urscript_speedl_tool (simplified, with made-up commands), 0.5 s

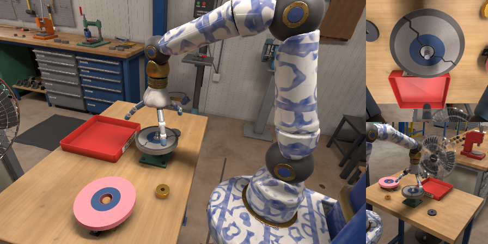R -58 369 562, 0 100 0, -69 0 -72, 142, tips 0 -109 127, 95 55 129, -95 55 129. Base. Camera 503, 4 52 85, 100 -8 0

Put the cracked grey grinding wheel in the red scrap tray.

speedl(in_tool([0.000, 0.000, 0.040, 0.00, 0.00, 0.00]), a=5)
rq_move(0)
set_thumb([0.000, 0.034, 0.027])
set_index([-0.028, -0.017, 0.023])
set_middle([0.030, -0.017, 0.023])
set_base([0.000, 0.000, 0.000])
